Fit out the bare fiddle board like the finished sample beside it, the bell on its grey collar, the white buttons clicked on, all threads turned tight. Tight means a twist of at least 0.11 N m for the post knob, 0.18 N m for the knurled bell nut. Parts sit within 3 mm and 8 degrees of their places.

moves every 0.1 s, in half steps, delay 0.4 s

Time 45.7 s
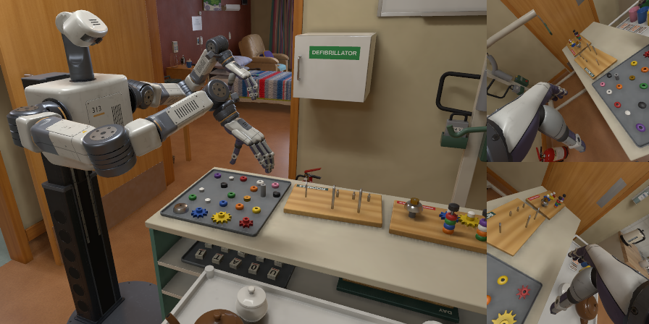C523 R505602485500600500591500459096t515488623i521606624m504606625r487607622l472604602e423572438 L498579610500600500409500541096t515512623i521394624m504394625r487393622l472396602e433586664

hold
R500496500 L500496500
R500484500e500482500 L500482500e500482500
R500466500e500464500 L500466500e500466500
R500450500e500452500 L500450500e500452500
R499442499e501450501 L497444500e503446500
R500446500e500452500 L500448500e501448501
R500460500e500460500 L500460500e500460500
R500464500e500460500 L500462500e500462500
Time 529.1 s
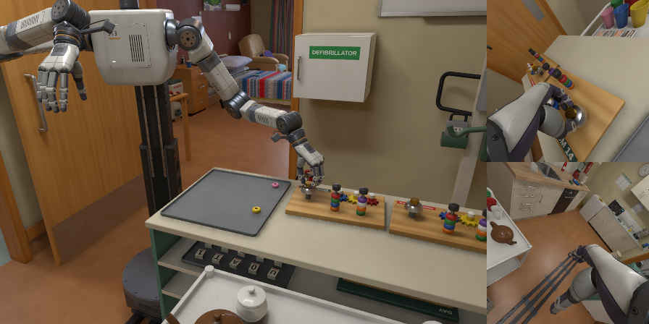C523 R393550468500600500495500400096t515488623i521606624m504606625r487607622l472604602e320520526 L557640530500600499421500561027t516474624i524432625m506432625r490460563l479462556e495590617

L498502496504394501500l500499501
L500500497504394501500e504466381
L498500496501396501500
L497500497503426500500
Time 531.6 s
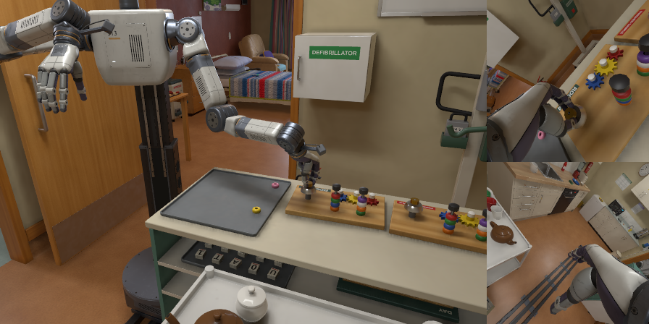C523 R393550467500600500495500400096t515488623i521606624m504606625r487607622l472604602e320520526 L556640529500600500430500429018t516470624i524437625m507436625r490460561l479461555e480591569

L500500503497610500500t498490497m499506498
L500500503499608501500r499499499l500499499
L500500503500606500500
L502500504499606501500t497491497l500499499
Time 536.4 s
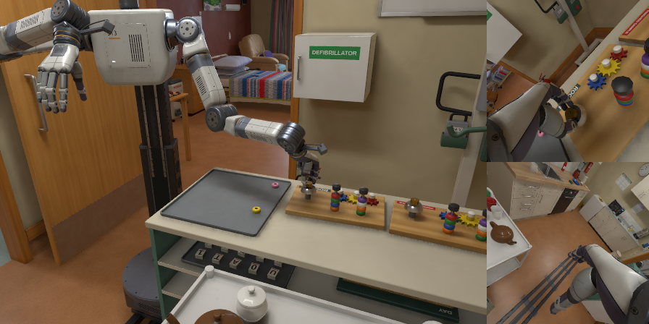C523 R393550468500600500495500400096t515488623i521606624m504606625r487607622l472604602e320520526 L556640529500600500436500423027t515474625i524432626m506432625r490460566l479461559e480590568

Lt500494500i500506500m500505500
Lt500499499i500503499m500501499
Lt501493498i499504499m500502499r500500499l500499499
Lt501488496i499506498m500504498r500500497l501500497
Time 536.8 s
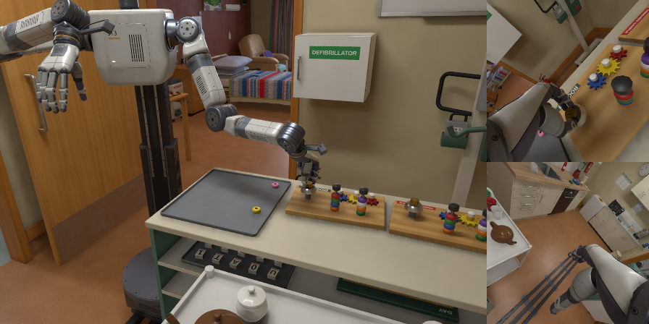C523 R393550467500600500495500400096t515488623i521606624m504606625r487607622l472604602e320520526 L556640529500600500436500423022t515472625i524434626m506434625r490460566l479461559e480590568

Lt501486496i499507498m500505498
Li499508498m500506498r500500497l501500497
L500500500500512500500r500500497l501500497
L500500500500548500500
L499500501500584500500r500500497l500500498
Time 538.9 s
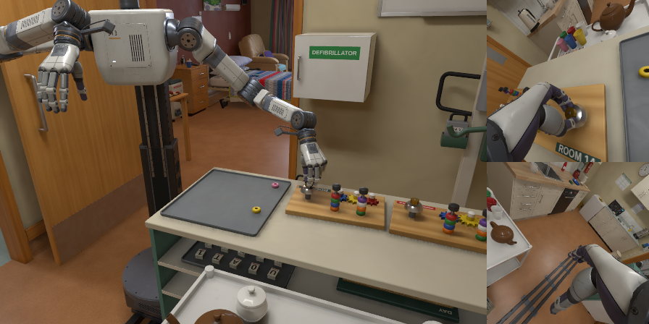C523 R393550468500600500495500400096t515488623i521606624m504606625r487607622l472604602e320520526 L557640530501600500486500599018t515469624i524436626m506437625r490459556l478458551e511577621

L499500501500584500500
L500500503501552501500
hold
L499500501501504499500
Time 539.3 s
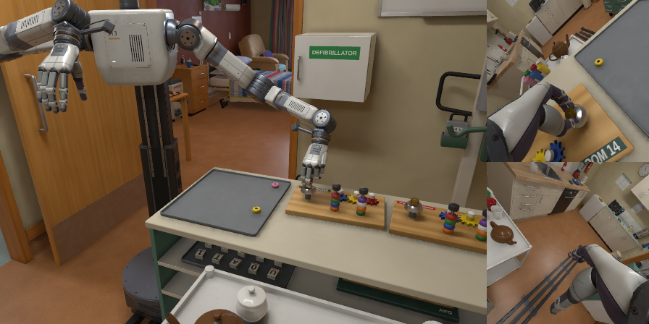C523 R393550468500600500495500400096t515488623i521606624m504606625r487607622l472604602e320520526 L557640530500600500553500585017t515469624i524437626m506437625r490457556l478458551e518571604

hold
hold
L500500503500498500500t499488497i499507498m500504499
L500500503500494500500t499494498i500503499m500502499
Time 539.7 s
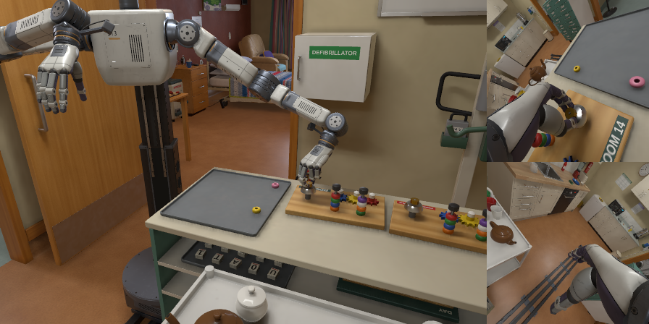C523 R393550467500600500495500400096t515488623i521606624m504606625r487607622l472604602e320520526 L557640529499600500581501558017t516469624i524437626m506437625r490457556l478458551e521566589

L499500501500484500500t500501500i500499500m500499500
L499500501500458500500t500503500i500498500m500498500
L500500503500432500500t501504500i499496500m500496500
L500500503500418500500t501503500
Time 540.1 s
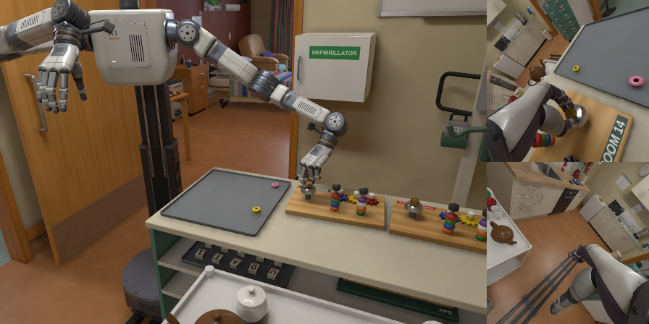C523 R393550467500600500495500400096t515488623i521606624m504606625r487607622l472604602e320520526 L557640530500600500581500558017t516469624i524437626m506437625r490457556l478458551e521566589

L501500501500414500500i500497500
L500500500499412499500m500499500
L500498500499418499500i500499500r500500501l500500501
L500498500499448499500i500499500
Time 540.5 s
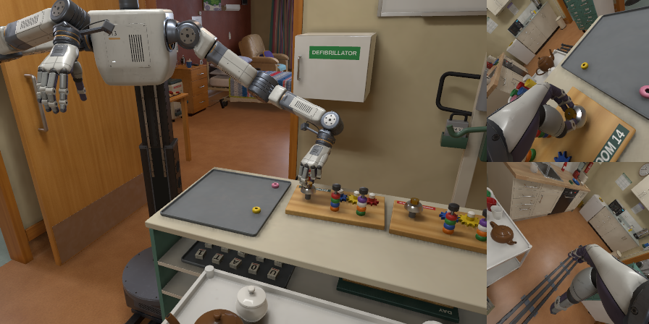C523 R393550467500600500495500400096t515488623i521606624m504606625r487607622l472604602e320520526 L557640530500600500563500577023t515473624i524435626m506435625r490457556l478458551e520569600

L501498499
L501500499500496500500r500501501l500501501
Lr500502504l500500502
Lt499500500i500501500r500501504l501502505
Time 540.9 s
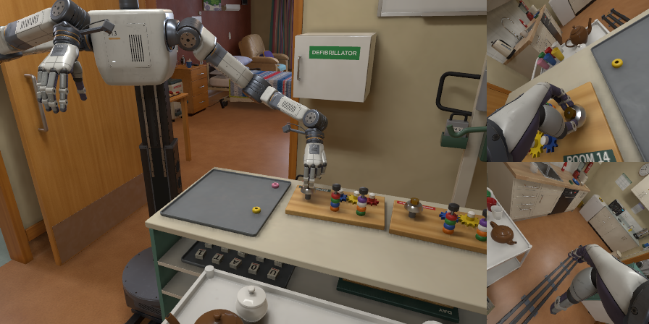C523 R393550468500600500495500400096t515488623i521606624m504606625r487607622l472604602e320520526 L556640530500600500509500600027t516474624i524432626m506432625r490457556l478458551e514574617

Lr500501503l500501504
Lr500500502
Lr500500502l500500502
L501500501r500500502
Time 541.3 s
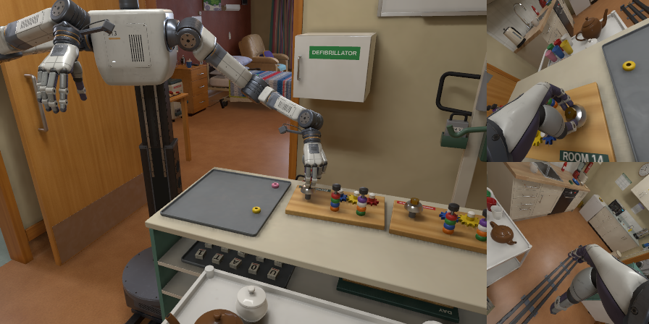C523 R393550468500600500495500400096t515488623i521606624m504606625r487607622l472604602e320520526 L557640530500600500500500600028t516474624i524431626m506432625r490458558l478459552e514575619

Lr500500502
Lr500500502l500500502
Lr500500502
hold
Lr500501502l501501501
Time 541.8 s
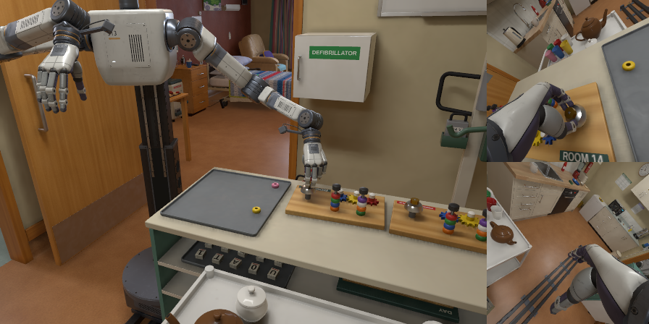C523 R393550468500600500495500400096t515488623i521606624m504606625r487607622l472604602e320520526 L557640530500600500500500600027t515475624i524432626m506432625r490459563l478460557e514575619

Lt500495500i500506499m500504500
hold
Li500501500m500504500
L499500501t500496500m500499500
Lt500501500i500501500m500501500
Lt501489497i499508498m500506498r500499498l500499499
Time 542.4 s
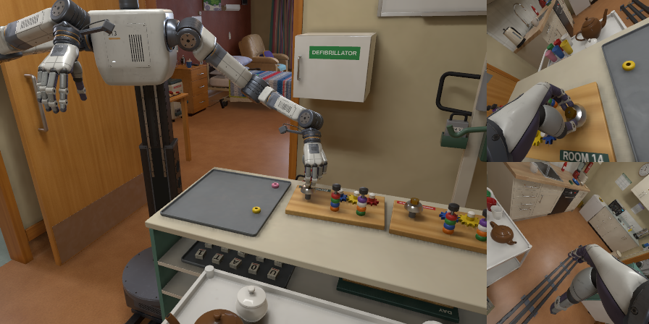C523 R393550468500600500495500400096t515488623i521606624m504606625r487607622l472604602e320520526 L557640530500600500500500600024t515472624i524433626m506434625r490460566l479461560e514575619

Lt502478492i498514496m500512496r500500497l500500497
Lt503470487i497518494m499516493l501500497
Lr500500497l501500497
Lt504471487m499515493r500500497l501499497
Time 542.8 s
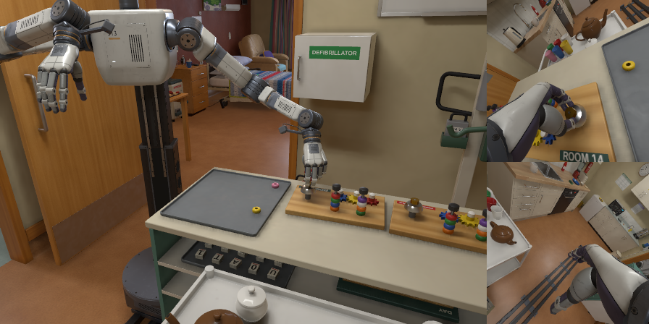C523 R393550468500600500495500400096t515488623i521606624m504606625r487607622l472604602e320520526 L557640530500600500500500600021t515470624i524433626m506434625r490460566l479461560e514575619

hold
Lr500500497l500500498
L500500500500512500500t504472488l500500498
L500500500500532500500r499500497l500500498
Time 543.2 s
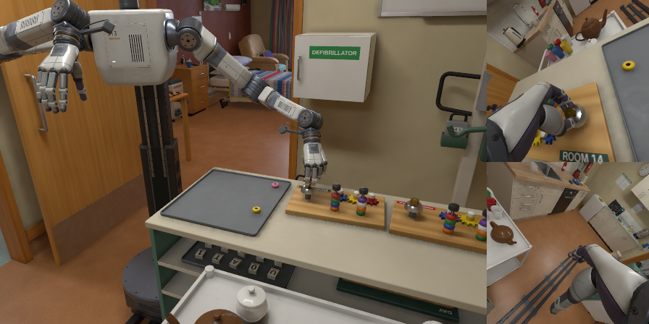C523 R393550467500600500495500400096t515488623i521606624m504606625r487607622l472604602e320520526 L556640530500600500500500600016t514467623i524436625m505436625r491460563l479461556e513575619

L500500500500548500500
L500500500500552500500i498517494r499499498l500499498
L499498499500554500500
L497498500500554500500
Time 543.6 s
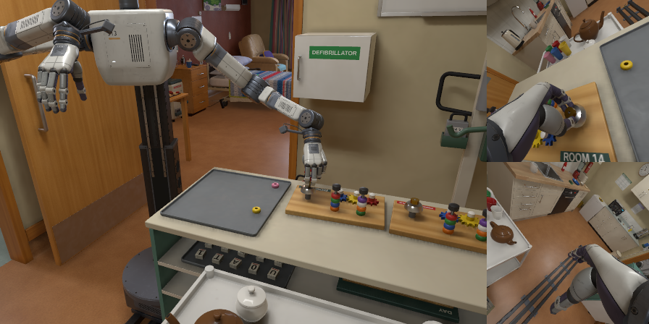C523 R393550468500600500495500400096t515488623i521606624m504606625r487607622l472604602e320520526 L557640530500600500506500600016t515467624i524435625m505436625r491460559l479460554e514575619

L497500500500556500500t499472487m501514494r500498499l500499499
L494500500501554501500
L494500500503554500500
L494500500501554501500
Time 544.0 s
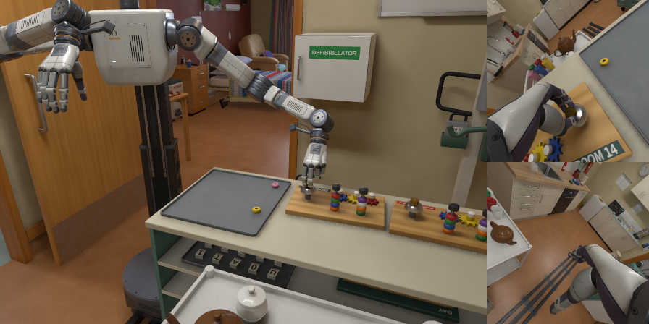C523 R394550468500600500495500400096t515488623i521606624m504606625r487607622l472604602e320520526 L557640530500600500541500591015t518467624i525436625m505437625r490459557l479459552e517572611

L496500502500544500500t496472488m500513494r500499499
L496500502500524500500
Lt493472487m501511494
hold
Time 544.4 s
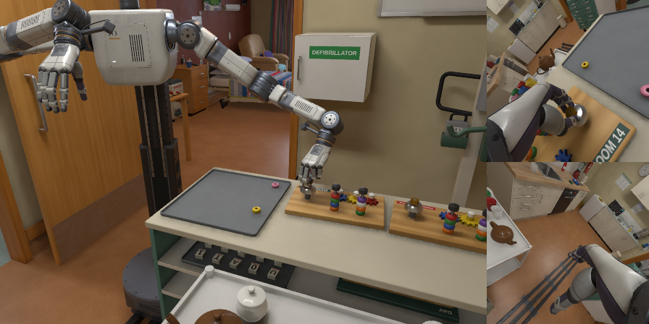C523 R394550468500600500495500400096t515488623i521606624m504606625r487607622l472604602e320520526 L557640530500600500571500570015t520467624i525436625m505438625r490458556l478458551e520568598

hold
Lt492472487
Lt496480492i497512496m500508496
L499498501501496501500t498494498i499504499m500503499
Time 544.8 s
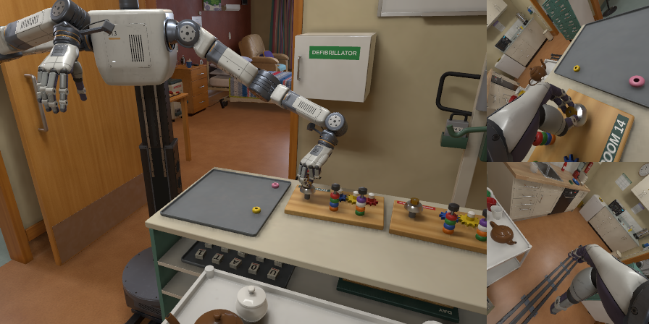C523 R393550467500600500495500400096t515488623i521606624m504606625r487607622l472604602e320520526 L557640530500600499581500559014t521467624i525436625m505439625r490457556l478458551e521566590

L499500501501484501500t500501500i500499500m500499500
L499500501501452499500t500503500i500497500m500496500
L499500501501424499500t500504500i500496500m500495500
L499500504500406500500
L500498503497408500500
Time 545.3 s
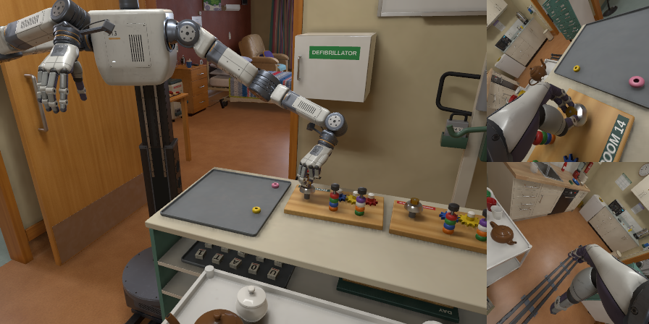C523 R393550468500600500495500400096t515488623i521606624m504606625r487607622l472604602e320520526 L557640530500600500580500560015t521467623i525435625m505439625r490457556l478458551e521566590

L500498500499438499500t498502500i500501500r500501502l500501501
L500498497499474499500t497502500i499501500m500499500
Lt496502501r500502506l501502505
Lt496501501m501499501r500501504l500501504
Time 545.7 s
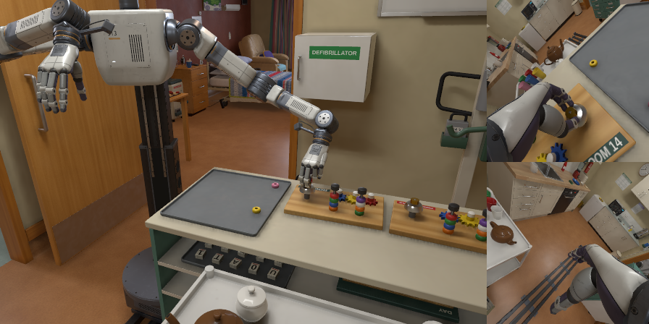C523 R393550468500600500495500400096t515488623i521606624m504606625r487607622l472604602e320520526 L556640530500600501546499589024t521472624i525431625m505434625r490457556l478458551e518571607

Ll500501503
Lt498495500i499506500m501504500r500501506l500501505
Lm500506500r500501505
Lt499495500i500506500m500506500
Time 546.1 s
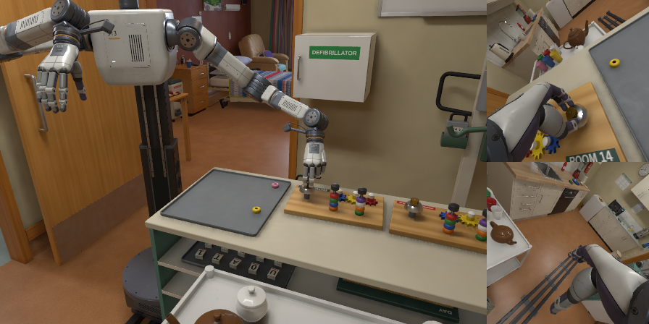C523 R393550468500600500495500400096t515488623i521606624m504606625r487607622l472604602e320520526 L556640530500600500520500598026t519474624i524432625m505433625r490458558l478460552e516573615

Lt499500500i500500499m500505500
Lt501488497i499507498m500505498r500500499l501499499
Lt502477492i498512496m499509495r500500497l501499497
Lt502476491i498513496m499509495
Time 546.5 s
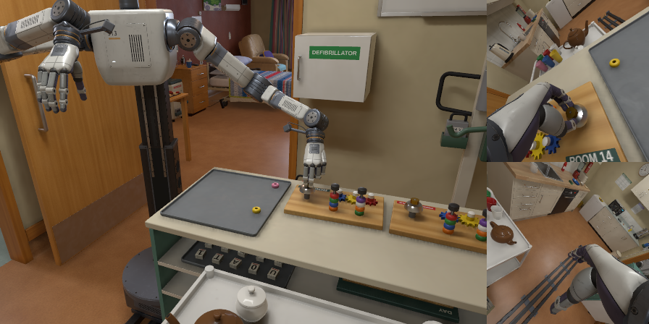C523 R393550468500600500495500400096t515488623i521606624m504606625r487607622l472604602e320520526 L556640530500600500520500598021t516471625i524435626m506435625r490460565l478461559e516573615

Lt502476491i498513496m499510495r500500497l501500497
Lt503478492m500510496r500500497l501500498
Li498514496l500500498
L500500500t504478492r500500497l500500498
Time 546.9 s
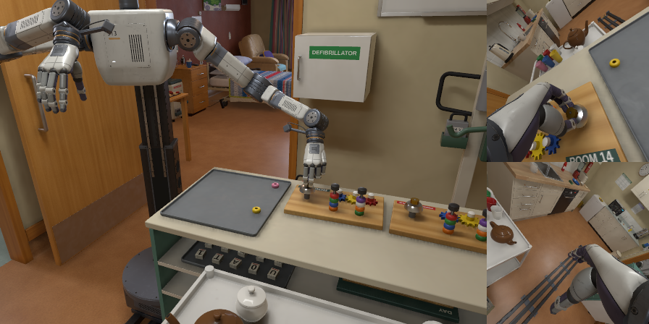C523 R393550467500600500495500400096t515488623i521606624m504606625r487607622l472604602e320520526 L556640530500600500520500598018t515470624i524436625m506438625r490460565l479461558e516573615

hold
L501500499500512500500r500499497l500499498
L501500499500532500500
L501502499500548500500
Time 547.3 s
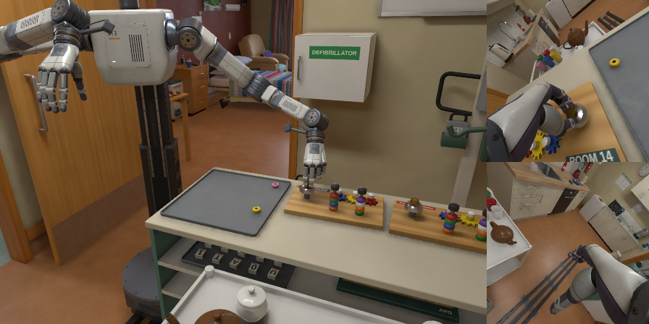C523 R393550468500600500495500400096t515488623i521606624m504606625r487607622l472604602e320520526 L557640530500600500520500598016t514469624i524436626m506439625r490460561l479460555e516573615

L500502500500552500500r499499498l500499498
L500502500501554501500t501476491i497515495
L499502501503554500500t499473490i497517494m500509496
L499502501501554499500t498471488i497519493m500510495r500498499
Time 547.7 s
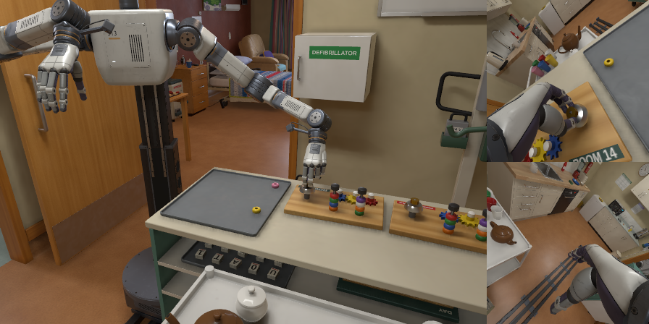C523 R393550468500600500495500400096t515488623i521606624m504606625r487607622l472604602e320520526 L557640530500600500533500594016t517469624i525436626m506439625r490459558l479460553e517572613

L499504501500554500500t498469487i498520493
L499502504500542500500t497470487
Lt496470487
L497502506501508499500
